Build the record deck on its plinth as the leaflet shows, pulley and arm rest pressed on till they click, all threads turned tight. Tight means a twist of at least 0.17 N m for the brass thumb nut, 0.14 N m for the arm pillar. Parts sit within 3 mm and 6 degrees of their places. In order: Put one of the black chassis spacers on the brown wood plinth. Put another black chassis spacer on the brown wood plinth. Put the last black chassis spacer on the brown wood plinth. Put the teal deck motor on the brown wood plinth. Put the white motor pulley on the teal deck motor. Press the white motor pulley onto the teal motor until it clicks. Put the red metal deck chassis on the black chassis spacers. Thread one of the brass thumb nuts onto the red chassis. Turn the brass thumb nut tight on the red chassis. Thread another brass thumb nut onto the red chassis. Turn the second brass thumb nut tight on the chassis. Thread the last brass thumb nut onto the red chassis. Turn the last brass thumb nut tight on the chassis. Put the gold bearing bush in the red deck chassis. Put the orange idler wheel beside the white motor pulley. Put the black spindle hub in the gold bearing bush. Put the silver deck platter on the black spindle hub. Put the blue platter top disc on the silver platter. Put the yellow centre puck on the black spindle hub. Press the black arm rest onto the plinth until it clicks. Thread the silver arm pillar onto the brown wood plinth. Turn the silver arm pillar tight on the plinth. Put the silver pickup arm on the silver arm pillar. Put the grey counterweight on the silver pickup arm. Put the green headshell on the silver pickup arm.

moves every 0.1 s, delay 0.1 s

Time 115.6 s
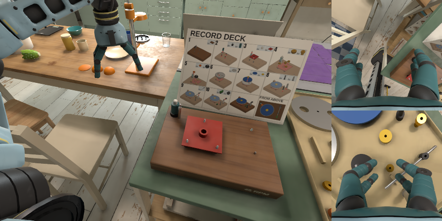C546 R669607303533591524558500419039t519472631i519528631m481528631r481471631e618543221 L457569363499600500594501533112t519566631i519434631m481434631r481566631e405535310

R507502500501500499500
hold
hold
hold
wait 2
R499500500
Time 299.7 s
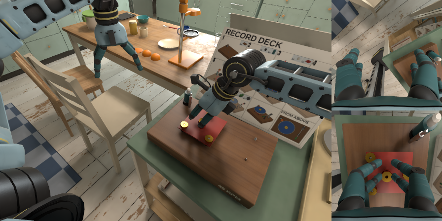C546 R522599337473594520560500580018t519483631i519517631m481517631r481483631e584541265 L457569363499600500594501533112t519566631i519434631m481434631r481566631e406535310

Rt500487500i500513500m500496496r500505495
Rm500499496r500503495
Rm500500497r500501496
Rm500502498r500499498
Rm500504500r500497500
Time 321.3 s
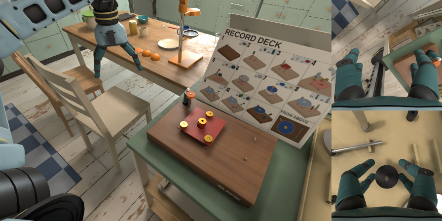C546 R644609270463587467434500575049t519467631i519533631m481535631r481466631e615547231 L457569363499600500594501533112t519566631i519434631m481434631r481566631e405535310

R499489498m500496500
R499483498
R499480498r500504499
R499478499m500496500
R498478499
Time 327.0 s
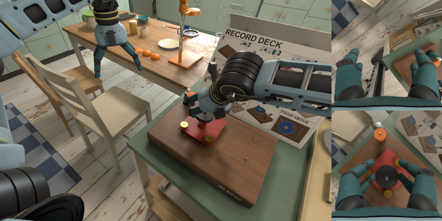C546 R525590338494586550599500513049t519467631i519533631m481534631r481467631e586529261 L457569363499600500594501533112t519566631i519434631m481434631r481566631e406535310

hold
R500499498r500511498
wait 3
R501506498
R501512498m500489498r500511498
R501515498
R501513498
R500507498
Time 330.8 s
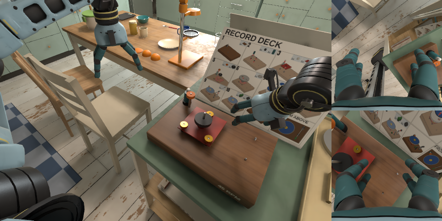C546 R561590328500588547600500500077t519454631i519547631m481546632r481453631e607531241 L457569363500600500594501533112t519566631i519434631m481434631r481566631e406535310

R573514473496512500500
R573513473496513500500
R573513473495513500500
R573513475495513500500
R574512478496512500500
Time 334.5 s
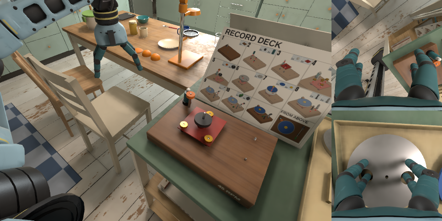C546 R656617323520594528583500444077t519454631i519547631m481546632r481454631e612551239 L457569363499600500594501533112t519566631i519434631m481434631r481566631e405535310

R499500499501492500500t500511500i500489500m500490500r500512500
R499500499500492500500t500501500i500497500m500496500r500505500
R499500499500493500500t500508498i500485497m500482497r500519497
R499500499500494500500t500517496i500472492m500467492r500534492
R499500499500495500500t500524493i500464486m500457486r500544485
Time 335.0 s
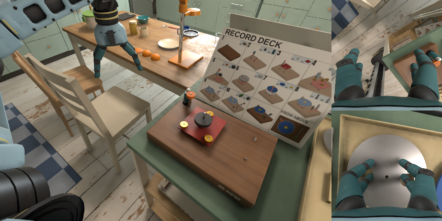C546 R655616324516594531589500454048t519467631i519532631m481539632r481461631e612552239 L457569363499600500594501533112t519566631i519434631m481434631r481566631e405535310

Rt500514496i500478492m500463489r500539488
Rt500487504i500520506m500492500r500509500
Rm500490500r500510500
Rm500488500r500512500
Rm500486499r500514499
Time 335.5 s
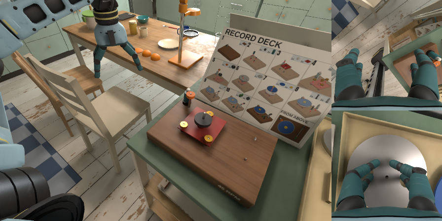C546 R655616324515594531591500458028t519475631i519519629m481539631r481461631e612552239 L457569363499600500594501533112t519566631i519434631m481434631r481566631e405535310

Rm500485499r500516499
Rm500483498r500517498
Rm500482498r500519498
Rm500480497r500520497
Rm500479497r500521497
Rm500477496r500523496
Rm500476496r500524496
Rm500474495r500525495
Rm500473495r500527495
Rm500472494r500528494
Rm500471493r500529493
Rm500469493r500530493
R500499498m500468492r500532492
R500495498m500467492r500533492
R500490498m500466491r500534491
R500482499m500465490r500535490
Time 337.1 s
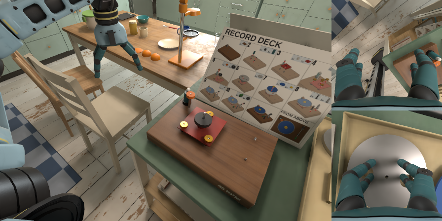C546 R655616324514594531591500458045t519470632i519530631m481538632r481462632e612552239 L457569363499600500594501533112t519566631i519434631m481434631r481566631e405535310

R498474499m500463490r500536490
R497470498m500462489r500537489
R497472498m500461488r500539488
R498480498m500460487r500540487
Rm500459487r500541487
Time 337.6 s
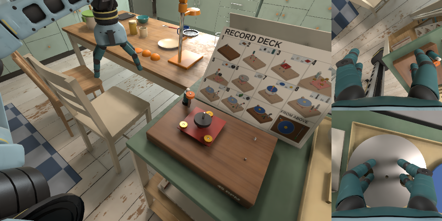C546 R655609323515594531591500458045t519470632i519530631m481538632r481462632e612548237 L457569363499600500594501533112t519566631i519434631m481434631r481566631e405535310

Rm500458486r500542486
Rm500457485
Rr500543485
R497496497m500456485r500544485
R492493493m500455484e502493494
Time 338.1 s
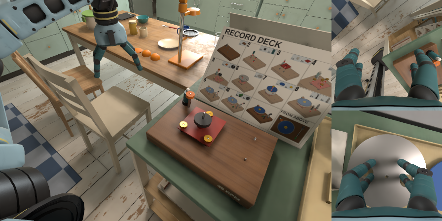C546 R655606323515594531591500458045t519470632i519530631m481538632r481462632e612547237 L457569363499600500594501533112t519566631i519434631m481434631r481566631e405535310

R485491487r500545484
R475489479r500546484
R466488472m500455484
R457486468
R452486466
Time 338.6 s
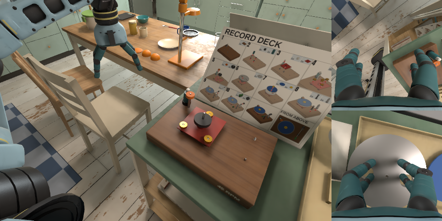C546 R647604317515594532591499458045t519470632i519530631m481537632r481462632e616543226 L457569362499600500594501533112t519566631i519434631m481434631r481566631e405535310

R449485468
R447486471
R445486477
R443486483e499492490
R441485492
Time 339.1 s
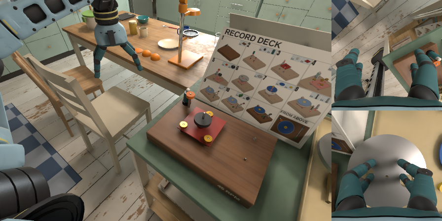C546 R625598304515593532591499458045t519470632i519530631m481538632r481462632e619542210 L457569363499600500594501533112t519566631i519434631m481434631r481566631e405535310

R441485500
R442485509
R443484516
R444484520499499501500e488480539
R445483523e485479541
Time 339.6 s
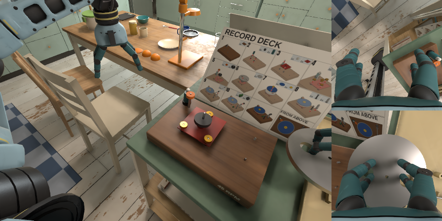C546 R600593305515594531591499458045t519470632i519530631m481537632r481462632e617536216 L457569363499600500594501533112t519566631i519434631m481434631r481566631e405535310

R447482523e481480542
R447481523e478481542
R447481523
R447482523
R447483523
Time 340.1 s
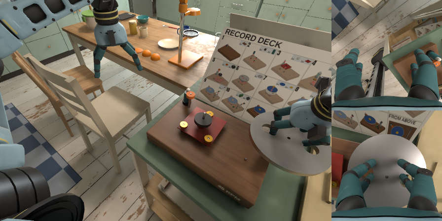C546 R575586316515594531591499459045t519470632i519530631m481537632r481462632e608527234 L457569363499600500594501533112t519566631i519434631m481434631r481566631e405535310

R447484522
R447486523
R446489523
R446491523e458495533
R447493523
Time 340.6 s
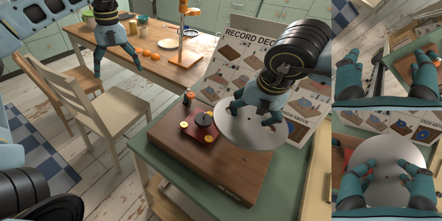C546 R551581327515594531591499459045t519470632i519530631m481537632r481462632e593523252 L457569363499600500594501533112t519566631i519434631m481434631r481566631e405535310

R451495522
R457498519
R468502514
R478505509
R489503504
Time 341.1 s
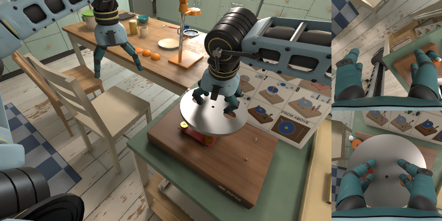C546 R531580336515594530591499459045t519470632i519530631m481537632r481462632e574524263 L457569363499600500594501533112t519566631i519434631m481434631r481566631e406535310

hold
hold
R501497497
hold
R500498498
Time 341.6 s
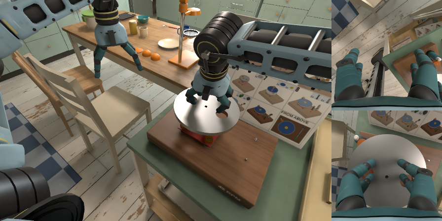C546 R527582338514594531591500459045t519470632i519530631m481537632r481462632e571525265 L457569363499600500594501533112t519566631i519434631m481434631r481566631e406535310

R501503498499500501500
R501508497498499502500
R502510497
R501508497
R501503498
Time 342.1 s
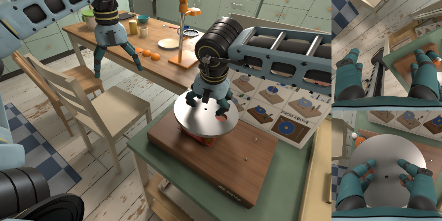C546 R527585338513595530592500460045t519470632i519530631m481537632r481462632e572526265 L457569363499600500594501533112t519566631i519434631m481434631r481566631e406535310

hold
hold
R500497497
hold
hold
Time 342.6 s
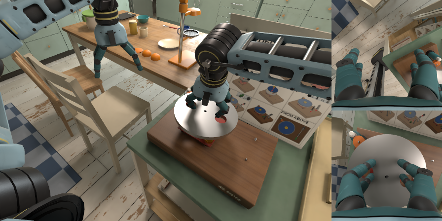C546 R527587338513595530592500460045t519470632i519530631m481537632r481462632e573527266 L457569363499600500594501533112t519566631i519434631m481434631r481566631e406535310

hold
R500504498
R500511498
R500514498
R501512497
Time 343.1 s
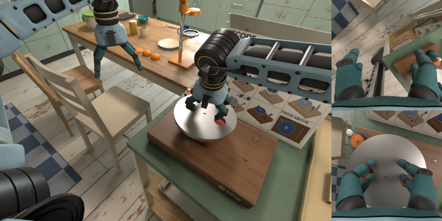C546 R527590338513595530592500460045t519470632i519530631m481537632r481462632e573528266 L457569363499600500594501533112t519566631i519434631m481434631r481566631e406535310

R501506497
hold
hold
hold
Rt500492500i500508500m500461488r500539488
Rt500483500i500517500m500469493r500531493
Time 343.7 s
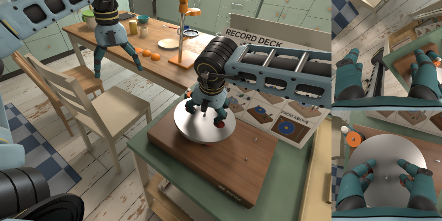C546 R527593338513595530591500460045t519470632i519530631m481537632r481462632e573529267 L457569363499600500594501533112t519566631i519434631m481434631r481566631e406535310

Rm500470493r500530493
Rm500472494r500528494
Rm500474494r500527494
Rm500475496r500525495
Rm500477496r500524496
